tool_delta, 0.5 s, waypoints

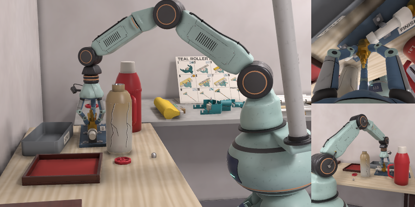R -248 364 1594, 0 100 0, 87 0 50, 28, tips 0 -22 146, 22 9 146, -16 13 146. Base. Camera 1227, 0 18 98, 100 0 0

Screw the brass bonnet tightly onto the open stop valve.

R502501499500500510504t500497500i503501500m497502500 B500500500
